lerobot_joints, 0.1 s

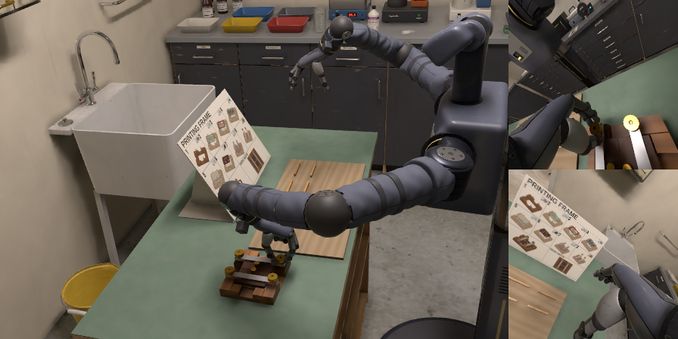R joints 96 54 -63 108 -106 96 -131, 537 -246 293, 0 0 -100, 100 0 0, 96, tips 15 -12 123, 21 106 124, 4 106 125, -13 107 122, -28 104 102. L joints 100 55 -113 85 126 -98 -130, 446 333 57, 0 0 -100, 91 42 0, 17, tips 14 -30 124, 24 -62 125, 6 -63 126, -11 -43 56, -22 -42 51. Torso joints 663. Base. Camera 15 1370 966, 37 -79 -50, -92 -38 -8
{"right_j1.pos": 96.0, "right_j2.pos": 54.0, "right_j3.pos": -63.0, "right_j4.pos": 108.0, "right_j5.pos": -106.4, "right_j6.pos": 96.4, "right_j7.pos": -131.4, "right_grip.pos": 100, "right_thumb_x.pos": 14.9, "right_thumb_y.pos": -12.0, "right_thumb_z.pos": 123.1, "right_index_x.pos": 21.1, "right_index_y.pos": 105.6, "right_index_z.pos": 124.2, "right_middle_x.pos": 3.9, "right_middle_y.pos": 106.3, "right_middle_z.pos": 125.3, "right_ring_x.pos": -12.5, "right_ring_y.pos": 106.7, "right_ring_z.pos": 121.6, "right_little_x.pos": -28.1, "right_little_y.pos": 104.4, "right_little_z.pos": 102.2, "left_j1.pos": 99.6, "left_j2.pos": 55.3, "left_j3.pos": -113.4, "left_j4.pos": 85.1, "left_j5.pos": 125.9, "left_j6.pos": -98.4, "left_j7.pos": -129.5, "left_grip.pos": 18, "left_thumb_x.pos": 14.0, "left_thumb_y.pos": -30.1, "left_thumb_z.pos": 124.5, "left_index_x.pos": 23.7, "left_index_y.pos": -62.1, "left_index_z.pos": 125.2, "left_middle_x.pos": 6.0, "left_middle_y.pos": -62.5, "left_middle_z.pos": 125.9, "left_ring_x.pos": -10.5, "left_ring_y.pos": -42.6, "left_ring_z.pos": 56.2, "left_little_x.pos": -22.0, "left_little_y.pos": -41.9, "left_little_z.pos": 50.8, "t1.pos": 663.1, "forward.pos": 0.0, "left.pos": 0.0, "turn_left.pos": 0.0}

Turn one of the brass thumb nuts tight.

{"right_j1.pos": 96.0, "right_j2.pos": 54.0, "right_j3.pos": -63.0, "right_j4.pos": 108.0, "right_j5.pos": -106.4, "right_j6.pos": 96.4, "right_j7.pos": -131.4, "right_grip.pos": 100, "right_thumb_x.pos": 14.9, "right_thumb_y.pos": -12.0, "right_thumb_z.pos": 123.1, "right_index_x.pos": 21.1, "right_index_y.pos": 105.6, "right_index_z.pos": 124.3, "right_middle_x.pos": 3.9, "right_middle_y.pos": 106.3, "right_middle_z.pos": 125.3, "right_ring_x.pos": -12.6, "right_ring_y.pos": 106.7, "right_ring_z.pos": 121.6, "right_little_x.pos": -28.2, "right_little_y.pos": 104.3, "right_little_z.pos": 102.2, "left_j1.pos": 99.6, "left_j2.pos": 55.3, "left_j3.pos": -113.5, "left_j4.pos": 85.0, "left_j5.pos": 125.8, "left_j6.pos": -98.4, "left_j7.pos": -129.5, "left_grip.pos": 16, "left_thumb_x.pos": 15.0, "left_thumb_y.pos": -30.1, "left_thumb_z.pos": 124.5, "left_index_x.pos": 23.7, "left_index_y.pos": -63.2, "left_index_z.pos": 125.2, "left_middle_x.pos": 6.0, "left_middle_y.pos": -62.5, "left_middle_z.pos": 124.9, "left_ring_x.pos": -10.8, "left_ring_y.pos": -42.9, "left_ring_z.pos": 56.1, "left_little_x.pos": -21.6, "left_little_y.pos": -41.9, "left_little_z.pos": 50.7, "t1.pos": 663.1, "forward.pos": 0.0, "left.pos": 0.0, "turn_left.pos": 0.0}
